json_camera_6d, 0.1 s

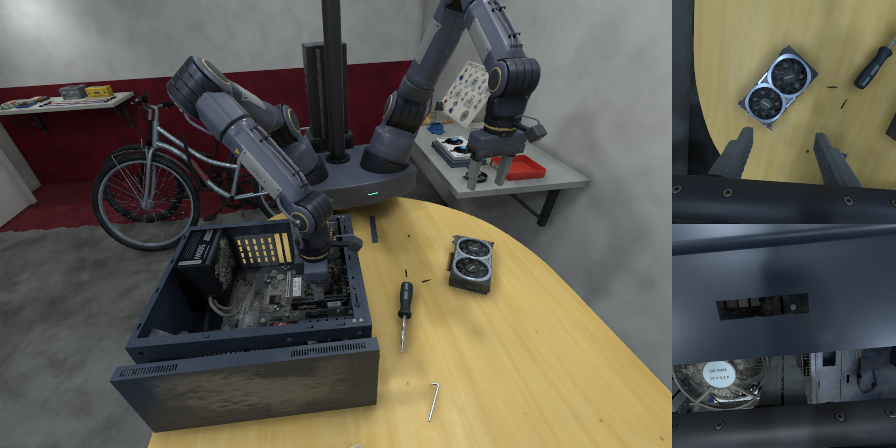R -39 162 739, 4 83 56, 8 56 -83, 0. L 348 -97 736, 4 81 58, -97 17 -17, 62. Base. Camera 633, -5 -81 -58
{"right": {"position": [-0.039, 0.162, 0.739], "rotation": [0.996, -0.079, 0.040, 0.077, 0.559, -0.825], "gripper": 0.000}, "left": {"position": [0.348, -0.097, 0.736], "rotation": [0.234, 0.559, -0.796, -0.971, 0.168, -0.168], "gripper": 0.062}, "base": [0.000, 0.000, 0.000]}

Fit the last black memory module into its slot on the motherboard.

{"right": {"position": [-0.039, 0.165, 0.743], "rotation": [0.996, -0.080, 0.039, 0.077, 0.562, -0.824], "gripper": 0.005}, "left": {"position": [0.348, -0.097, 0.736], "rotation": [0.234, 0.558, -0.796, -0.971, 0.168, -0.168], "gripper": 0.062}, "base": [0.000, 0.000, 0.000]}
